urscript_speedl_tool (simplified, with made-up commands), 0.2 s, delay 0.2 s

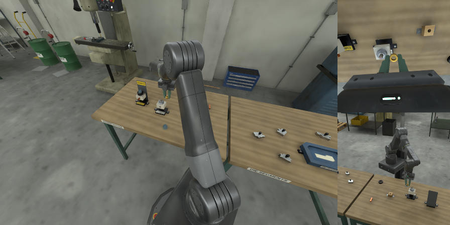R -11 527 699, 1 100 0, 94 -1 -35, 22. Base. Camera 1531, 0 70 71, 100 0 0

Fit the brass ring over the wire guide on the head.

speedl(in_tool([-0.009, -0.045, 0.041, 0.00, 0.00, 0.00]), a=5)
rq_move(255)
set_base([0.000, 0.000, 0.00])
